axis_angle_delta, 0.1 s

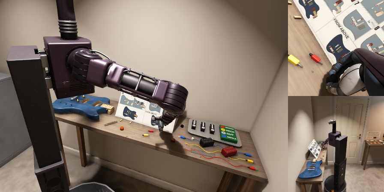R 471 -144 63, 0 0 -100, 53 85 0, 14, tips 13 25 105, 20 50 105, 6 52 105, -8 34 49, -18 33 44. Base. Camera -73 -720 657, 51 74 -44, 84 -54 7

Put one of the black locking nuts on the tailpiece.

position: 0.0 0.0 5.3; rotation: 0.15 0.99 -0.04 0.1; gripper: 0.0; thumb: 0.1 1.0 -0.3; index: -0.1 -0.5 -0.1; middle: 0.0 -0.4 -0.2; ring: 0.0 0.1 -0.1; little: 0.0 0.1 -0.1
base: 0.0 0.0 0.0
